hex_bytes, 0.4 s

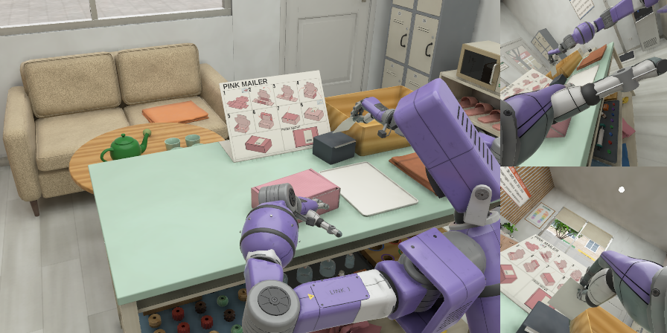R 362 665 1559, -41 64 65, -34 -77 54, 0, tips 15 40 123, 21 52 124, 4 51 125, -12 49 121. L 142 755 1008, 9 98 15, -53 17 -83, 96, tips 122 -1 31, 26 -141 100, 4 -150 105, -17 -143 100. Base. Camera 1679, 0 48 88, 100 1 0

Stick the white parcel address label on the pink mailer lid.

8FA7B87B67D97F97F8FFF8008008008008008008008008008008008007537C781780080681C000800800800800800800800800800800800800800800800
